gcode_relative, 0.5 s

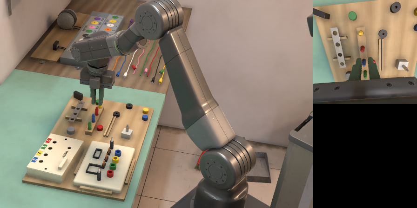R 635 -66 99, 0 0 -100, -87 -50 0, 15. Base. Camera -423 990 1107, 50 -66 -56, -76 -64 8

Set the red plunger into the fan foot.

G91 G1 X12.3 Y-7.9 Z-10.3 A0.1 B0.4 C0.0 S14.8
